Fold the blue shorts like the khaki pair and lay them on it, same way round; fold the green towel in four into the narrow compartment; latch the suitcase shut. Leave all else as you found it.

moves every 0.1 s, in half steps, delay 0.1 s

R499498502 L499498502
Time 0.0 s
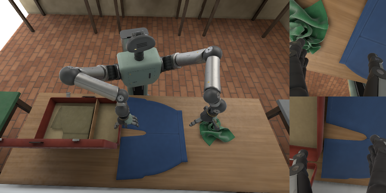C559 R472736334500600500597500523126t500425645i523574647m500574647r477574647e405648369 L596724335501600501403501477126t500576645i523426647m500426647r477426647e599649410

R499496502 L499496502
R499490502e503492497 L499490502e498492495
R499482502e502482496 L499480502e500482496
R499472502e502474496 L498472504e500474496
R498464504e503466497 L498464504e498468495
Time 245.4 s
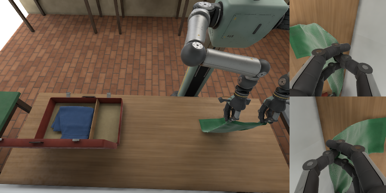C559 R619684326498588453503547588000t500493645i523487638m500510647r477495643e551602366 L666684324498589454497454411000t500502641i523515638m500485648r477508641e734590369

R500444504489500500500e504436510 L499444502487500501500
R500444504488500502500e508438512 L498444504487500499500e501460513
R498444504487500501500e509436515 L500444504489500500500e492450519
R499442502487500499500e510432519 L500442504489500500500e496456520
R498444504489502500500e511436522 L498442506487500499500e500464517
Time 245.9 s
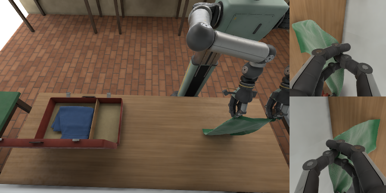C559 R619669326498582443502557582000t500493644i523487639m500510648r477495643e553584370 L666669324498583444497444417000t500502641i523515638m500485648r477508641e735579374

R498442504488500502500e512436524 L498442504487498501500e496458520
R498442504487500501500e510438528 L500442504488498502500e494450526
R498442504489500500500e511438531 L500444504489500500500e497458524
R500442504489500500500e512440535 L500442504487500499500e502470522
R498446504489500500500e512446533 L498446504489500500500e503478519
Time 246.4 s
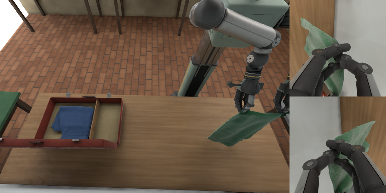C559 R619653326498576435502565576000t500493644i523487639m500510648r477495643e556566379 L666654324498576435497435424000t500502641i523515638m500485648r477508641e734568380

R498466504e507470520 L498468504493500501500m500527488
L499488502
R499500502500500500500
R498500499
hold
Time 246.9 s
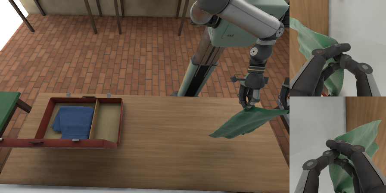C559 R619648326498573432502568573000t500493644i523487639m500510648r477495643e557562381 L666648324497573432497432427000t500502641i523515638m500485648r477508641e734566382

hold
hold
hold
hold
hold
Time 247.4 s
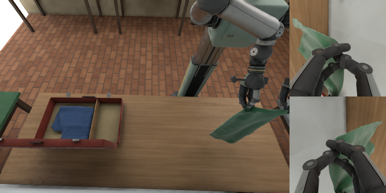C559 R619648326498573432502568573000t500493644i523487639m500510648r477495643e557561382 L666648324497573432497432427000t500502641i523515638m500485648r477508641e734566382

hold
hold
hold
hold
hold
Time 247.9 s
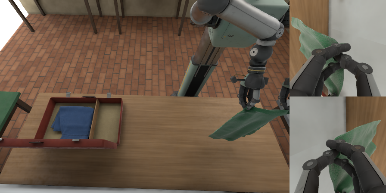C559 R619648326498573432502568573000t500493644i523487639m500510648r477495643e557562381 L666648324497573432497432427000t500502641i523515638m500485648r477508641e734566382

hold
hold
hold
hold
hold
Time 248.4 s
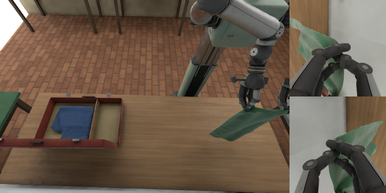C559 R619648326498573432502568573000t500493644i523487639m500510648r477495643e557562381 L666648324497573432497432427000t500502641i523515638m500485648r477508641e734566382

hold
hold
hold
hold
hold
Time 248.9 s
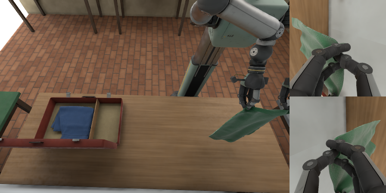C559 R619648326498573432502568573000t500493644i523487639m500510648r477495643e557562381 L666648324497573432497432427000t500502641i523515638m500485648r477508641e734566382

hold
hold
hold
hold
hold
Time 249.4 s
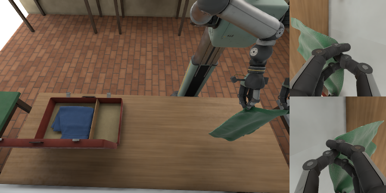C559 R619648326498573432502568573000t500493644i523487639m500510648r477495643e557562381 L666648324497573432497432427000t500502641i523515638m500485648r477508641e734566382

hold
hold
hold
hold
hold
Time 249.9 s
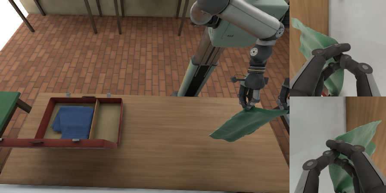C559 R619648326498573432502568573000t500493644i523487639m500510648r477495643e557562381 L666648324497573432497432427000t500502641i523515638m500485648r477508641e734566382

hold
hold
hold
hold
hold
hold
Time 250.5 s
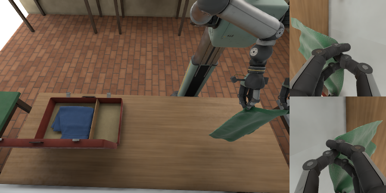C559 R619648326498573432502568573000t500493644i523487639m500510648r477495643e557562381 L666648324497573432497432427000t500502641i523515638m500485648r477508641e734566382

hold
hold
B498498500
B494493500
B489487500
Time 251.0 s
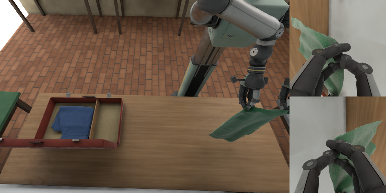C559 R619648326497574432502568574000t500493644i523487639m500510648r477495643e556562383 L666648325497573432498432427000t500502641i523515638m500485648r477508641e733566383

B484482500
B478477500
B473471500
B469466500
B466462500
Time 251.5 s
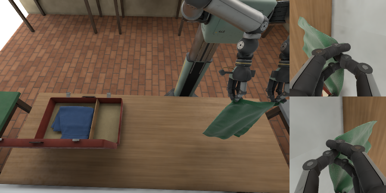C559 R605648340498573432502568573000t500493644i523487639m500510648r477495643e543561396 L652648338497573432497432427000t500502641i523515638m500485648r477508641e720566396

B463459500
B460456500
B457453500
B455451499
B454449499
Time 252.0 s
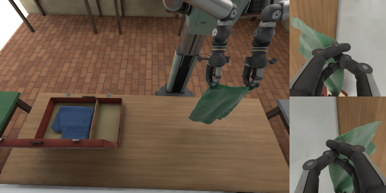C559 R582648363498573432502568573000t500493644i523487639m500510648r477495643e519561418 L629648361497573432497432427000t500502641i523515638m500485648r477508641e697566419

B452447500
B452447500
B451446500
B452447500
B453449500
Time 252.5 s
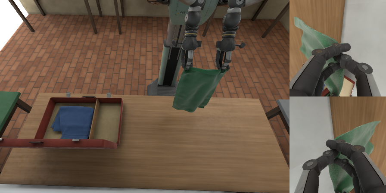C559 R553648390498573432502568573000t500493644i523487639m500510648r477495643e491562446 L600648388497573432497432427000t500502641i523515638m500485648r477508641e669566446

B455451500
B457453500
B461457500
B463459500
B467463500
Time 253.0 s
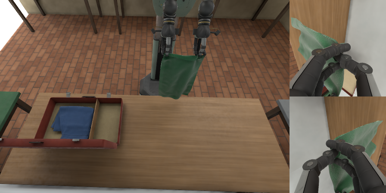C559 R529648414498573432502568573000t500493644i523487639m500510648r477495643e467562469 L576648412497573432497432427000t500502641i523515638m500485648r477508641e645566469

B471468500
B475473500
B479477500
B484482500
B489488500
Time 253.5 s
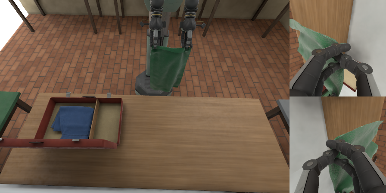C559 R515648427498573432502568573000t500493644i523487639m500510648r477495643e453562483 L562648426497573432497432427000t500502641i523515638m500485648r477508641e631566483

B494494500
hold
hold
hold
hold
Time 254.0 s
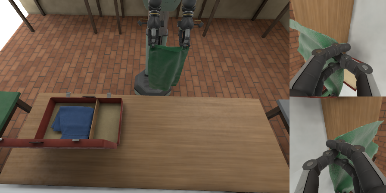C559 R514648428498574432502568574000t500493644i523487639m500510648r477495643e452562484 L561648427497573432497432427000t500502641i523515638m500485648r477508641e629566484

hold
hold
hold
hold
hold
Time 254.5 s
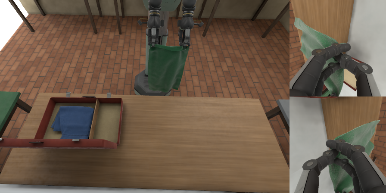C559 R514648429498573432502568573000t500493644i523487639m500510648r477495643e452562484 L561648427497573432497432427000t500502641i523515638m500485648r477508641e629566484

hold
hold
R500522506e515496500 L500522506
R499548508e525500493 L499546508501498498500
R498556506e520516482 L500558506503498499500
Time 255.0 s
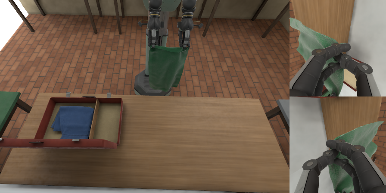C559 R514653429497573432502568573000t500493644i523487639m500510648r477495643e455561484 L561653428498573432497432427000t500502641i523515638m500485648r477508641e628568482

R499552502503500499500e512526477 L499552502502500501500
R498550504 L499550502
R498548504 L500546504
R498546506 L500546504
R498542504 L498542504500500500500
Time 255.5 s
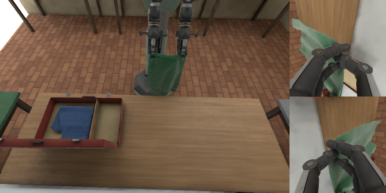C559 R514667429498574433502567574000t500493644i523487639m500510648r477495643e458568478 L561667427497574433497433426000t500502641i523515638m500485648r477508641e626576476

R497542497e501540477 L500542496
R497542486e497546475 L499542487
R496542472 L498542473
R496540462 L497540460
R497532455 L497532454
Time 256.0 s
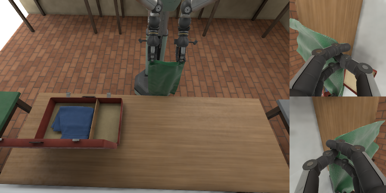C559 R514679423498574433502567574000t500493644i523487639m500510648r477495643e459579472 L561679422498574433497433426000t500502641i523515638m500485648r477508641e625584471

R495520453 L497520454e500520494
R497508455 L498506456
R496498457 L497496455
R497494455 L497492454
R495494453498500499500e502508496 L498494452497500501500
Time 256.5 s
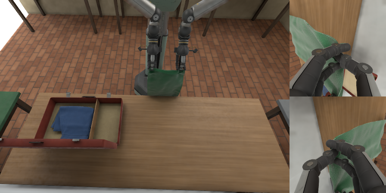C559 R514682410498574433502567574000t500493644i523487639m500510648r477495643e457583471 L561682409498574433497433426000t500502641i523515638m500485648r477508641e625588470

R495494448e506506496 L497494449
R496494446498500499500 L497494449
R497494449496500500500 L497492449498500499500
R496494451 L497492449496500500500
R495494455 L497494454
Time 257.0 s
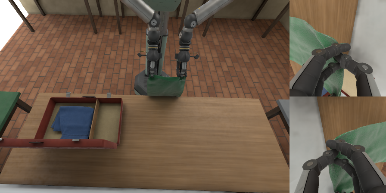C559 R513681396497573431502569573000t500493644i523487639m500510648r477495643e458586470 L560681394498573432497432427000t500502641i523515638m500485648r477508641e622590468

R497494455498500499500 L498494456e482508491
R498498458 L498496458497500501500e481504492
R497502460496500498500 L497502460496500500500
R495514464 L498514462
R495526465e510540487 L497524464
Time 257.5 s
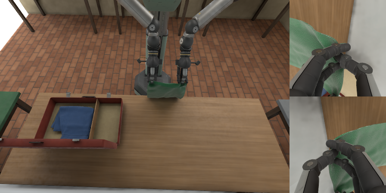C559 R513683384498572430502570572000t500493644i523487639m500510648r477495643e460590468 L560683382498572430497430428000t500502641i523515638m500485648r477508641e618593466

R496534466497500501500e510548487 L498534467
R498540469e505560487 L498540469497500501500
R499546471e509560489 L499544470
R496546472 L501544472
R498542473 L498540473e481550488
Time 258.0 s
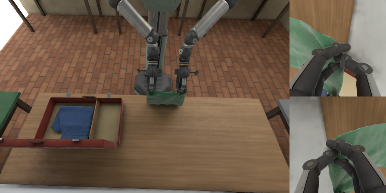C559 R512694375497571430502570571000t500493644i523487639m500510648r477495643e463603465 L559694373497571430497430429000t500502641i523515638m500485648r477508641e613602463

R497540475 L499542476e484554491
R499540476e517552494 L501542477e481552492
R496542477e512560496 L500542478
R496544479 L498542478
R495544481 L498544480498500499500
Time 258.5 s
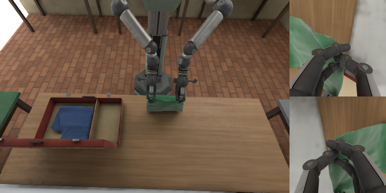C559 R512707368497571430502570571000t500493644i523487639m500510648r477495643e467615464 L559707366497571430497430429000t500502641i523515638m500485648r477508641e609614461

R497546481 L499544482
R498542484 L502544486
R499526493 L501526492
L501506498
hold
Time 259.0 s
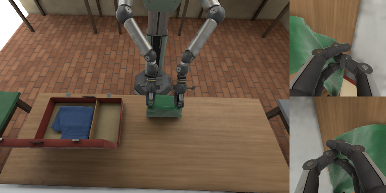C559 R512716364497571430502570571000t500493644i523487639m500510648r477495643e471623464 L559716362497571429497429429000t500502641i523515638m500485648r477508641e604621461

R498494504
hold
hold
hold
hold
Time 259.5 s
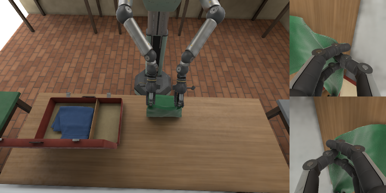C559 R512716364498571429502571571000t500493644i523487639m500510648r477495643e471623464 L559716362497571429497429429000t500502641i523515638m500485648r477508641e604621461

hold
hold
hold
hold
hold
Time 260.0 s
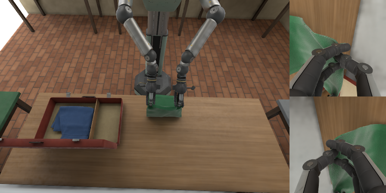C559 R512715364498571429502571571000t500493644i523487639m500510648r477495643e471623464 L559716362497571429497429429000t500502641i523515638m500485648r477508641e604621461

R498500506 L502500505
R503512519498502499500 L507510516
R509522532500504500500 L510522528500502500500e521524506
R512528539500504500500 L512530535
R512526539 L515530536500502500500
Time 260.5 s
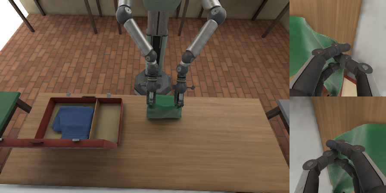C559 R514720369496571429503571571000t500493644i523487639m500510648r477495643e471625465 L560720367497571430497429429000t500502641i523515638m500485648r477508641e608624462

R509530541500504500500 L514530536500504500500
R508530540 L510530534
R508530540 L509532536500502500500
R506528539500502500500 L509532536e520526510
R506530539500504500500 L509530536e521534511
